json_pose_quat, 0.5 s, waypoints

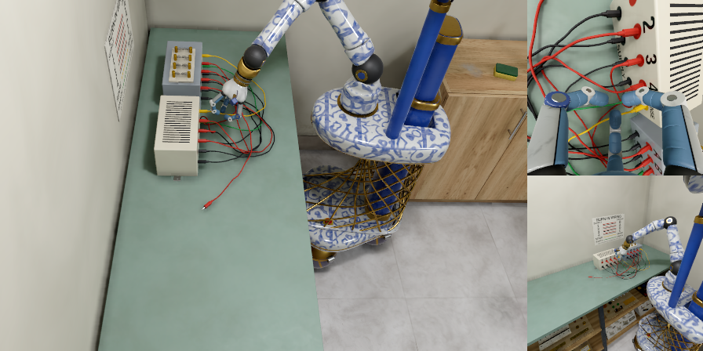R 566 192 127, 41 21 -89, 79 -57 23, 22, tips 0 -19 133, 16 10 133, -16 10 133. Base. Camera 420 1543 1397, -1 -65 -76, -99 -7 7
{"arm": {"position": [0.566, 0.192, 0.127], "rotation": [0.003, 0.853, 0.465, 0.236], "gripper": 0.022, "thumb": [0.000, -0.019, 0.133], "index": [0.016, 0.010, 0.133], "middle": [-0.016, 0.010, 0.133]}, "base": [0.000, 0.000, 0.000]}

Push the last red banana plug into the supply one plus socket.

{"arm": {"position": [0.559, 0.391, 0.110], "rotation": [-0.038, 0.773, 0.590, 0.230], "index": [0.016, 0.010, 0.132]}}
